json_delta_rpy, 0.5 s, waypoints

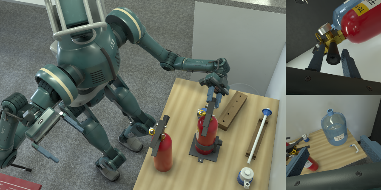R 335 -381 487, 89 10 -44, 10 -99 -2, 110. L 563 152 278, 34 -94 0, 67 24 -70, 35. Base. Camera 860 -541 1321, -43 43 -80, 78 62 -9

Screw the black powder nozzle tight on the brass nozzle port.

{"left": {"position": {"x": 0.0, "y": -0.1, "z": 0.1}, "rotation": {"roll": 0.7, "pitch": -1.0, "yaw": 0.0}, "grip": 0.00}}
